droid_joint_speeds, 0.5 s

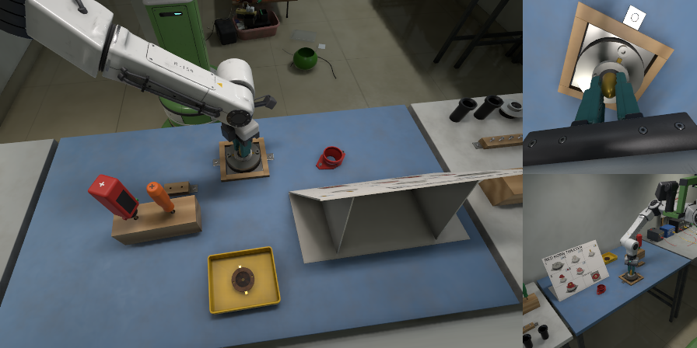R joints 10 90 -127 98 -96 53 -34, 674 227 56, 0 0 -100, 83 56 0, 20. Torso joints 504. Base. Camera 1116 232 638, -52 6 -85, 12 99 -1

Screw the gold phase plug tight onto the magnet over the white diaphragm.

[0.06, -0.08, 0.09, 0.00, -0.08, 0.10, 2.05, 1.00, 0.000, 0.000, 0.000, 0.000]
